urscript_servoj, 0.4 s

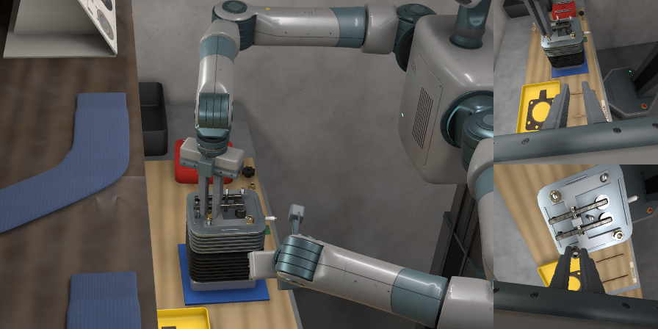R joints 91 9 -95 90 -89 85 -161, 586 52 254, -1 0 -100, -88 47 1, 16. L joints 79 78 -81 109 -52 67 -67, 502 323 327, 0 -71 -71, -100 0 0, 24. Torso joints 884. Base. Camera 796 1455 1394, -16 -80 -58, -99 15 6
servoj([1.5842, 0.1618, -1.6537, 1.5760, -1.5529, 1.4912, -2.8106]) # right
rq_move(223) # right
servoj([1.3840, 1.3532, -1.4215, 1.9060, -0.9128, 1.1776, -1.1781]) # left
rq_move(207) # left
set_torso([0.884])
set_base([0.000, 0.000, 0.0000])

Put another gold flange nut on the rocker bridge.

servoj([1.5788, 0.1630, -1.6570, 1.5742, -1.5587, 1.4867, -2.8131]) # right
rq_move(255) # right
servoj([1.3835, 1.3533, -1.4216, 1.9050, -0.9123, 1.1779, -1.1789]) # left
set_base([0.000, 0.000, -0.0003])
